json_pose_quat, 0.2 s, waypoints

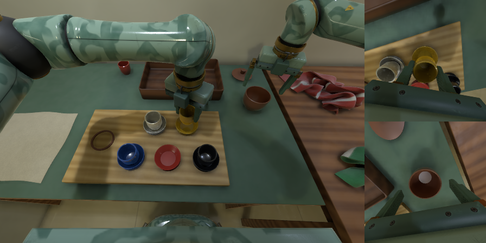R 565 -281 102, -1 0 -100, -34 -94 0, 110. L 450 -17 96, 0 -1 -100, -51 -86 0, 51. Base. Head 0 56. Camera 192 0 437, 56 0 -83, 0 -100 0
{"right": {"position": [0.565, -0.281, 0.102], "rotation": [0.001, -0.985, 0.173, 0.004], "gripper": 0.110}, "left": {"position": [0.450, -0.017, 0.096], "rotation": [0.002, 0.964, -0.264, 0.002], "gripper": 0.051}, "base": [0.000, 0.000, 0.000], "head": [0.000, 0.978]}

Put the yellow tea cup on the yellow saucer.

{"left": {"position": [0.451, -0.016, 0.095], "rotation": [0.002, 0.964, -0.264, 0.004], "gripper": 0.047}}
